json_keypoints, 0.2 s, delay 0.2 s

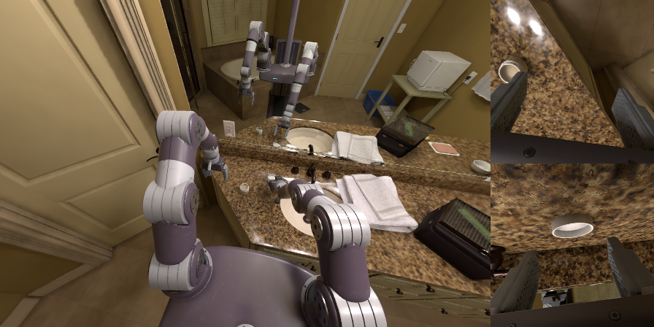R 630 -42 930, 74 19 -64, -26 97 -1, 74. L 475 265 1094, 0 0 -100, 0 100 0, 94. Camera 20 17 1762, 64 13 -76, 21 -98 0
{"right": {"points": [540.9, -65.0, 1007.0, 641.9, -87.5, 930.2, 617.8, 3.3, 929.4]}, "left": {"points": [475.3, 265.6, 1214.2, 475.1, 322.5, 1094.2, 475.1, 208.5, 1094.2]}}

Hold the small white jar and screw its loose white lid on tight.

{"right": {"points": [582.1, -54.8, 971.3, 683.1, -77.3, 894.5, 659.1, 13.5, 893.8]}, "left": {"points": [475.4, 265.5, 1214.1, 475.3, 322.5, 1094.1, 475.3, 208.5, 1094.1]}}
